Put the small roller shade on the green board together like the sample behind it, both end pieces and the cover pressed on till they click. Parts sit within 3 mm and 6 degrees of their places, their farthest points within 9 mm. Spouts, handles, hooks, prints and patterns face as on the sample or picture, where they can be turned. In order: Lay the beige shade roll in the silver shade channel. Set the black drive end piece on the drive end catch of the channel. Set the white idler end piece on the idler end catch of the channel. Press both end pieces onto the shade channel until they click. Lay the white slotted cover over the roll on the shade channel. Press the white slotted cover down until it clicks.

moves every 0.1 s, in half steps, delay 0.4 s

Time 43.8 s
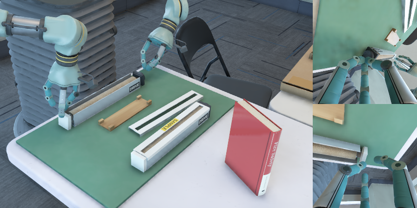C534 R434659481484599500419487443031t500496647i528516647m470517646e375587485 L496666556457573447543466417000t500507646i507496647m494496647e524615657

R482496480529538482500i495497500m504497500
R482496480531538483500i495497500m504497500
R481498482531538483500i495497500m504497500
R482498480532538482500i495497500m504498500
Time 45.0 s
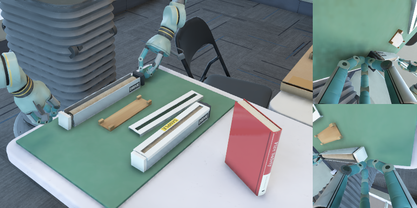C534 R427659473527584547404528504008t500496647i511506647m484509647e358593488 L494671554457573447543466417000t500507646i507496647m494496647e522619655

R510540518m505498500
R510530518m505497500
R507516511500502500500m505497499
Rt500503498i494497497m503498498
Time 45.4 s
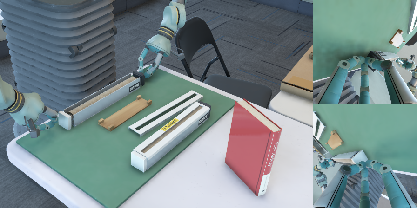C534 R427665473540575552408533523003t500495647i508505648m488507647e356597489 L494671554457573447543466417000t500507646i507496647m494496647e522619655

Rt500505498i492496496m505497497
Rt500506497i491496495
Rm505497497
hold
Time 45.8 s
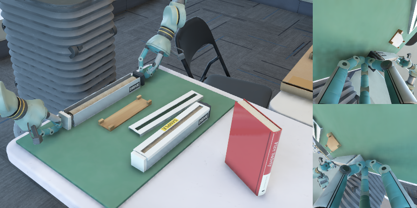C534 R429671475544573552410534527000t500494648i508504648m492504648e356600489 L494671554457573447543466417000t500507646i507496647m494496647e522619655

R501496505t500504497i493496496 L498496499
R506494510 L494496494
R511494516 L490496489
R514496520t500504498i493497496 L486496485
R514496520m504498498 L484498484
R514496520 L484498484
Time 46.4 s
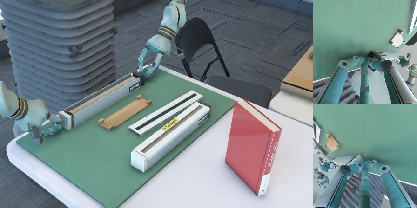C534 R429671475544573552410534527000t500495647i507504648m492505647e356600489 L494671554457573447543466417000t500507646i507496647m494496647e522619655

R514496520t500512493i483491489m514492491 L485498486
R514496520t500515491i480489486m517490488 L485496486
R514498520t500516490i478487484m519489486 L483496485t500487493i483509489m518510488
R515496522t500518489i475485481m521487484 L482496483t500477486i472516477m529517475
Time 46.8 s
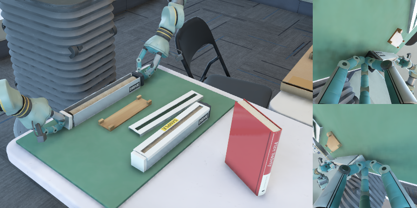C534 R431671478544573552410534527000t500494647i507504648m493504647e356600489 L492671551457573447543466417000t500507646i507496647m494496647e522619652

R517498526t500520487i472483477m524484480 L479496481t500473481i467519468m534521466
R519498530t500523485i469481473m527482477 L476496481t500475482m533522467
R521498531t500524483i467479469m529480473 L472496481
R523498532t500525481i464477464m531478469 L472496481
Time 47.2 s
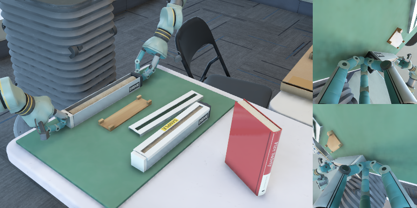C534 R433671479544574552410534527000t500496645i506505647m494505646e356600490 L491671549457574448544466417000t500504644i507496646m495494646e521619650

Ri464476465 L472498481t500478484m532526467
Rt500524482
R521498528 L474498485
R516498524t500523483i464476464 L478498490
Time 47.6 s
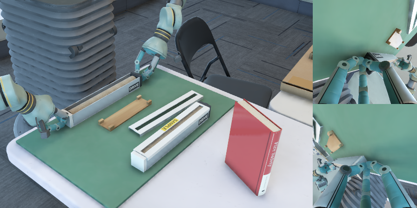C534 R433671480543575550410534527000t500499644i506506648m496508646e355600490 L491671548458574448544466417000t500500643i507494646m497491646e521619649

R509498517 L483498497
R501498505 L491498507
R496498500 L499498513
R494498494 L503498515
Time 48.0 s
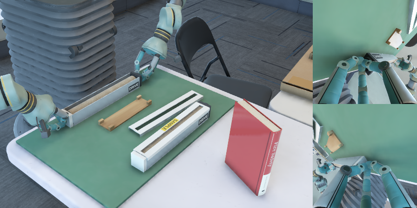C534 R433671480543575550410534527000t500500643i506507648m496509645e355600490 L491671548458574448544466417000t500499642i507494647m498490646e521619648

R492498493 L505498515
Rt500525481 Lt500477483i466520468
hold
hold
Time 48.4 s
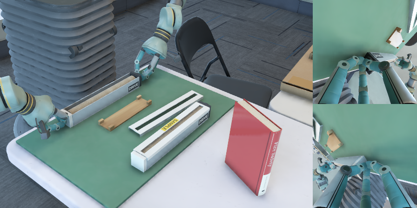C534 R433671480543574552410534527000t500499644i506506648m496508646e356600490 L490671549457574448543466417000t500500643i507495647m498491646e521619649

Lt500476482
hold
Rt500523483i467479468m528480473 Lt500481487i472516476m526522475
Rt500517488i473483477m522484481 Lt500487492i478512484m520517483
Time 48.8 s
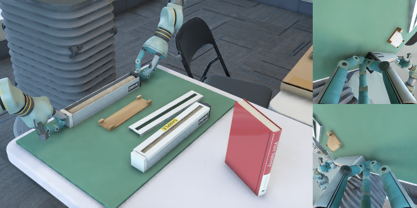C534 R432671479544573552410534527000t500498645i506505648m496507646e356600490 L491671550457573447543466417000t500501644i508496647m498492646e522620651

Rt500511492i480487485m514488488 Lt500493495i486507490m512513490
Rt500504496i488492492m507493495 L501498503t500500499i495502497m504507497
Rt500500499i495497497m500498499 Lt500501500i497500498m502505498
hold
Rt500501499i495498497 Lt500499499
Li496501498
hold
Ri495498497 Lt500499499
R497496501t500497499i499500498m499500499 L501496503t500503500i499499499m500501498
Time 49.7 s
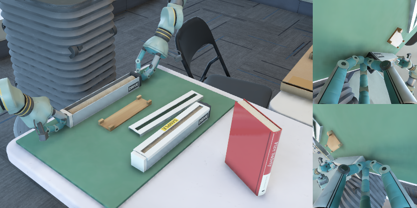C534 R432671479544573552410534527000t500494645i507505648m493506646e356600490 L491671550457573447543466417000t500505645i509495647m495493647e522620651

R497494498t500490500i506505499m494503500 L502494504t500510501i505496500m492497500
R493490496t500485501i511507500m490505501 L505490507t500515501i508493500m488495500
R491486492 L507486511i508495501m489495501
R489484491 L510484515t500506500
R490482489t500499500i503501500 L511482516m497499500
R491484492i501499500m499500500 L508486514t500500501
R494488494m500499500 L506488510t500499501m500501500
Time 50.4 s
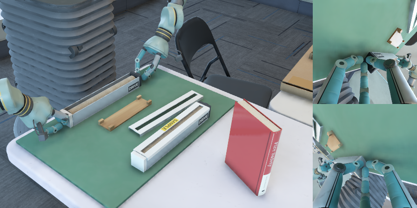C534 R432671478544573552410534527013t500485645i511508647m488508646e356600490 L492671550457573447543466417013t500515646i512492646m490492647e522619652

Ri499499500 Li500501500m500501500
Rt500501501
R499496502 Lt500499500i499501500m500501500
Rt500501500i499499499
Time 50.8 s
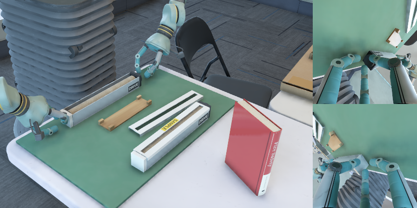C534 R430669476544573552410534527025t500479646i518511647m483511647e355599490 L493669552457573447543466417025t500521646i517489647m483489647e523618654

Rt500501500
hold
R499492502499502502500t500492500i508504500m493504500 L498494503t500508500i507496500m493496500
R500482504497504505500t500483500i515509500m486508500 L498486503t500517500i514492500m486492500
R500462504494510510500t500476500i521512500m479511500 L501468503t500522500i520489500m481489500
R500438504488516516500t500475500i523513500m477513500 L501446503
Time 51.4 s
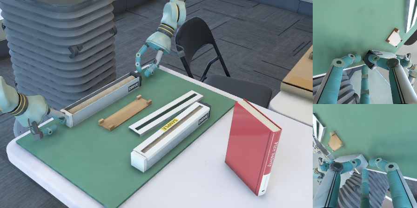C534 R430668476544573552410534527023t500480647i517510647m483510647e355599489 L494668553457573447543466417023t500519647i517490647m483490647e523618654

R508422507484520523500i516509500m484509500 L507426509
R523418511483522525500 L514412520
R551430520483522525500 L519412527
R578448529485520521500 L522424529
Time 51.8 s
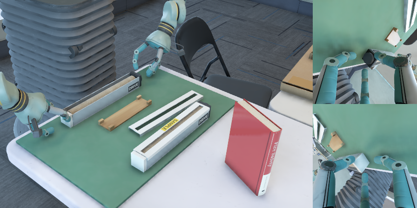C534 R430666476543575550410532529061t500460647i533519647m467519647e354598490 L494666553457573447543466417058t500538647i532482647m468482647e523617654

R605468538489518519500e578500478 L518446525
R623482544490516517500 L511468516
R633490546491514516500
R638494549490514513500
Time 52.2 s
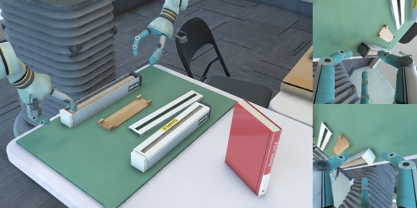C534 R434654477537585538410523537087t500448647i544526647m456526647e351592490 L496653556457573447543466417070t500543647i537479647m463478647e526610656

R640496550490514513500
R639496551490514513500 L498498503
R640494550490512513500
R640494550490512513500
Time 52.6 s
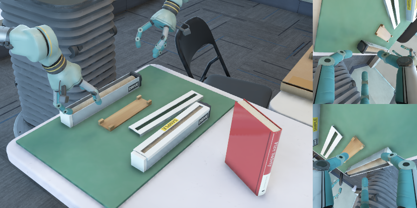C534 R452652483532590530411517543087t500448647i545526647m455526647e364592487 L498648558457573447543466417070t500543647i537479647m463478647e527606659

R640496550489512515500
R640496550489514515500
R636496549489514515500
R632498547489514515500
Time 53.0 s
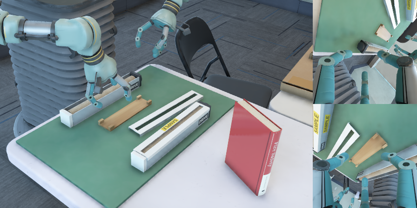C534 R474652490527593524414513549087t500448647i545526647m455526647e385594486 L498648558457573447543466417070t500543647i537479647m463478647e527606659

R618506544488516516500
R597518536486518520500
R567532528484522523500
R538544518482524527500
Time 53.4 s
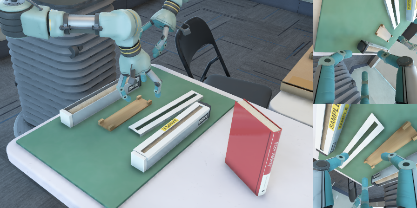C534 R495652498521596517416508554087t500448647i545526647m455526647e410593491 L498648558457573447543466417070t500543647i537479647m463478647e527606659

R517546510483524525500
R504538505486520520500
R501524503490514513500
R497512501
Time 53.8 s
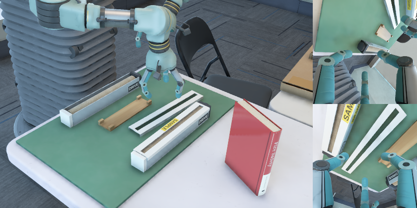C534 R510656503511599509422503562087t500448647i545526647m455526647e431591502 L498648558457573447543466417070t500543647i537479647m463478647e527606659

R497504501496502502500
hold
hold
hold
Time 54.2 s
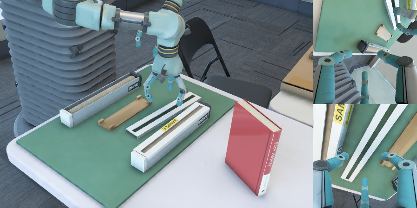C534 R512662503501600501428500570087t500448647i545526647m455526647e441592509 L498648558457573447543466417070t500543647i537479647m463478647e527606659

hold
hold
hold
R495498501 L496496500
